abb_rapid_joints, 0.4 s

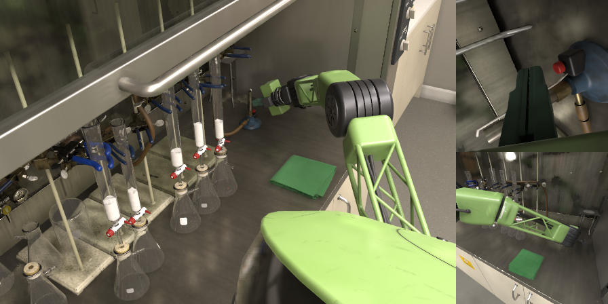R joints 2 56 63 79 35 -9, 1247 100 970, 68 54 -50, -39 -31 -87, 0. Torso joints 551. Base. Camera -178 390 1823, 80 -11 -59, -16 -99 -4
MoveAbsJ [1.7,56.3,63.1,79.1,34.6,-9.5], vmax, fine, tool0;
g_MoveTo 0.0;
Set_torso [551.4];
Set_base [0.0,0.0,0.0];

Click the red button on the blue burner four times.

MoveAbsJ [3.7,50.5,70.4,80.2,35.8,-12.4], vmax, fine, tool0;
g_MoveTo 40.0;
